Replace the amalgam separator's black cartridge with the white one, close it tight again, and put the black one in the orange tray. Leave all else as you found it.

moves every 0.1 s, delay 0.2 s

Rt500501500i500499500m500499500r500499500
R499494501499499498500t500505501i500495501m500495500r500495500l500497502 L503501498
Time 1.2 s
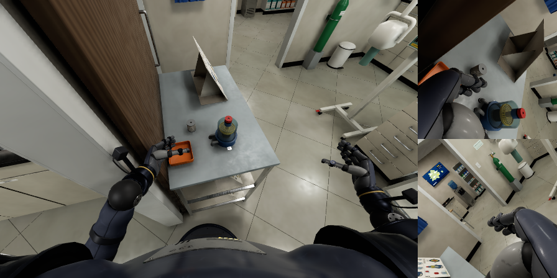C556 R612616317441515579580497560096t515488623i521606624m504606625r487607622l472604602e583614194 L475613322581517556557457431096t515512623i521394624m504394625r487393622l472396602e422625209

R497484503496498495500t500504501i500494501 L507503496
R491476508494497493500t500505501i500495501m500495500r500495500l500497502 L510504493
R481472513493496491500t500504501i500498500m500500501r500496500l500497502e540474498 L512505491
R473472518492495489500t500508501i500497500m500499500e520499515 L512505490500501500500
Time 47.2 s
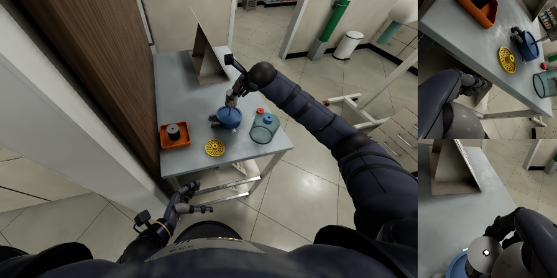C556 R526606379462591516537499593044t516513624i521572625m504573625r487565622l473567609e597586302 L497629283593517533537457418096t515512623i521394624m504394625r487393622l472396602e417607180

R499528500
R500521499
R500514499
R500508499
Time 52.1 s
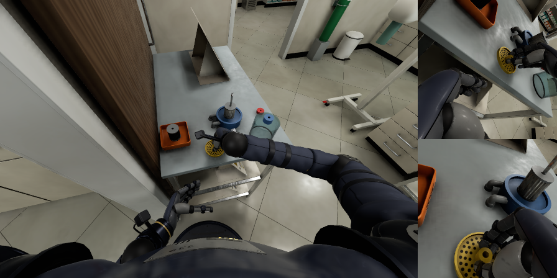C556 R508637337475597504514500599016t515530625i521561626m504561626r487559621l472560609e596600293 L497629283593517533537457418096t515512623i521394624m504394625r487393622l472396602e417607180

R500494500t501512496i499494498m500496498
R500485501
R501470503500502499500t501510497m500495498r500498500l500498500e497488512
R503459506500504499500t500507498m500495498e495484517
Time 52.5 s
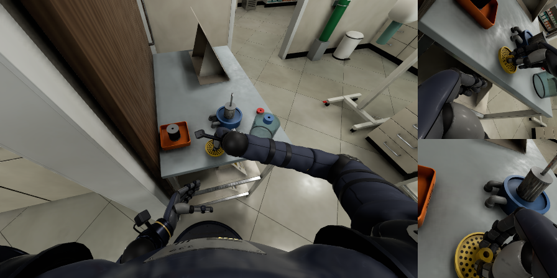C556 R508636337475597504514500599014t515531624i521560625m504560625r487555622l472558609e596600293 L497629283593517533537457418096t515512623i521394624m504394625r487393622l472396602e417607180

R505453513499505499500i500494498e494482519
R507452519499505499500t500508498e494479520
R510453524500505499500t500508498i500495499m501496499
R512455528500505499500i500496499
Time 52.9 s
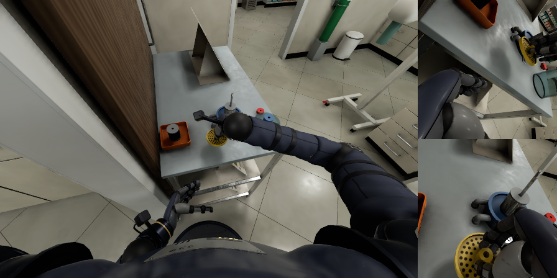C556 R510618341476597505520500598014t515531624i521559625m503560625r487554622l472556609e594595299 L497629283593517533537457418096t515512623i521394624m504394625r487393622l472396602e417607180

R514458532500505499500
R515462536500505499500
R517466539500505500500
R518470541500505500500e499476511
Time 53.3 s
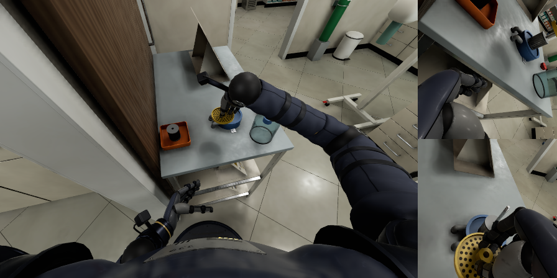C556 R515599353478597506527500596014t515531624i521559625m504560626r487553622l472556609e592585306 L497629283593517533537457418096t515512623i521394624m504394625r487393622l472396602e417607180

R518476542500505499500
R518484540500505499500
R513499530500504499500
R508512519501503500500t501510497i500495498m500495498
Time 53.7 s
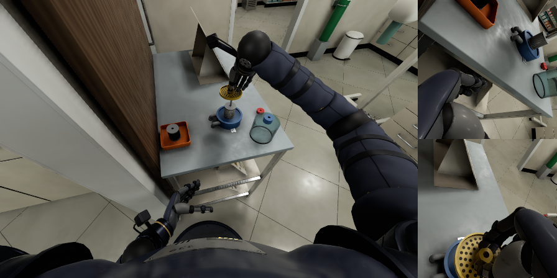C556 R523587371479598507534501594014t515531624i521559625m504560626r487553622l472556609e591575311 L497629283593517533537457418096t515512623i521394624m504394625r487393622l472396602e417607180

R503516508t501511497i500494498m500494498
R501512502
R500506500i499494498
hold
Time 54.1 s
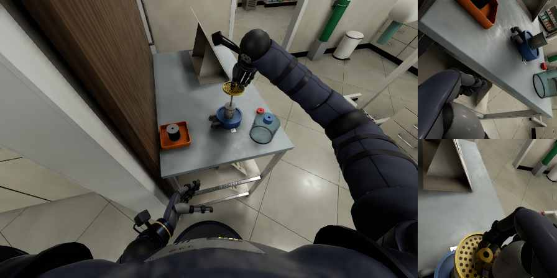C556 R526591378480598508537500593014t515531624i522559625m504560626r487553622l472556609e590575311 L497629283593517533537457418096t515512623i521394624m504394625r487393622l472396602e417607180

hold
hold
R499502500502500498500
R498504500504500496500
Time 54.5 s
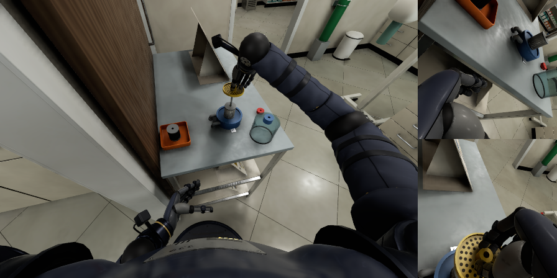C556 R526592378480598508537500593014t515531624i521559625m504560626r487553622l472556609e590576311 L497629283593517533537457418096t515512623i521394624m504394625r487393622l472396602e417607180

R498505500503500497500
R499505500
R500505500
R500505500
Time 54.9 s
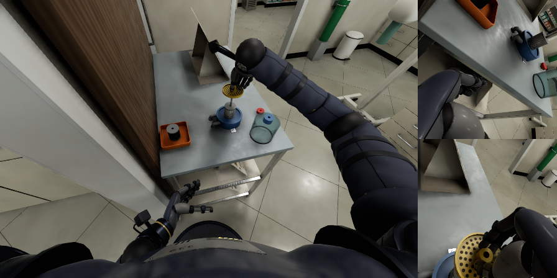C556 R526594379483598512537495593014t515531624i521559625m504560626r487553622l472556609e590576311 L497629283593517533537457418096t515512623i521394624m504394625r487393622l472396602e417607180

R500505500
R500504499
hold
hold
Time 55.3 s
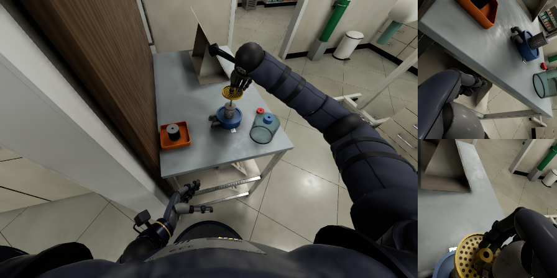C556 R525596379483598512537495593014t515531624i521559625m504560626r487553622l472556609e590578310 L497629283593517533537457418096t515512623i521394624m504394625r487393622l472396602e417607180

R500500500
hold
R500502500
R500509500
R500517500
R500526500
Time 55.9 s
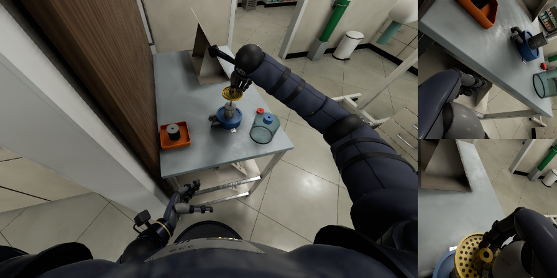C556 R525597378483598512537495593014t515531624i521559625m504560626r487553622l472556609e590578310 L497629283593517533537457418096t515512623i521394624m504394625r487393622l472396602e417607180

R500529500m501494496e503510494
R501526500
R501520500
R500514500
